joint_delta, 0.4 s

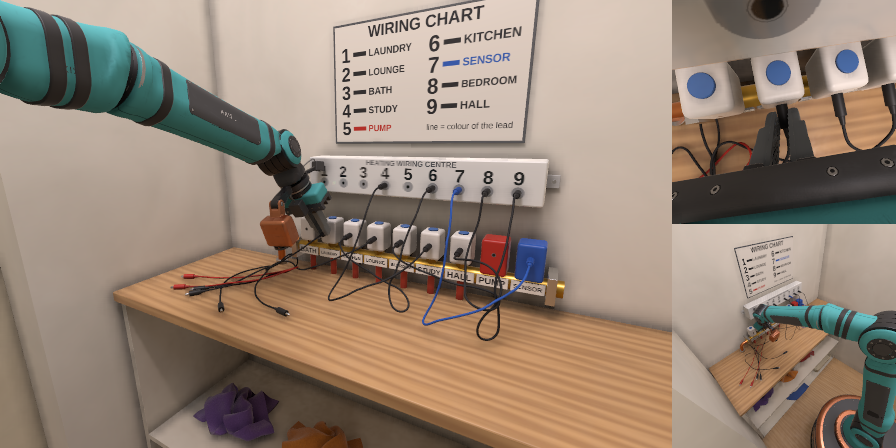R joints 0 11 97 -18 46 -168, 856 -56 130, 45 -23 -86, -10 -97 21, 11. Camera 80 -456 366, 88 41 -25, 42 -91 -2

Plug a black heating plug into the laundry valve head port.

R500499500500501499511
